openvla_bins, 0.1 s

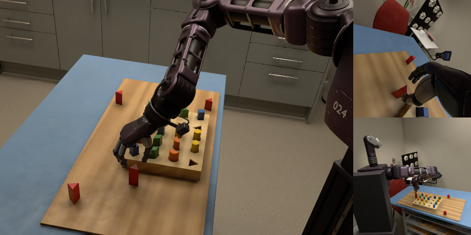R -101 102 859, -9 81 58, -96 10 -28, 34, tips 12 16 105, 20 63 105, 5 62 105, -9 34 55, -18 33 50. Base. Camera 675, 8 -81 -58

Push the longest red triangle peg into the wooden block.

127 135 133 128 128 128 81 128 131 128 128 125 128 128 124 128 128 128 128 128 128 128 128 128 128
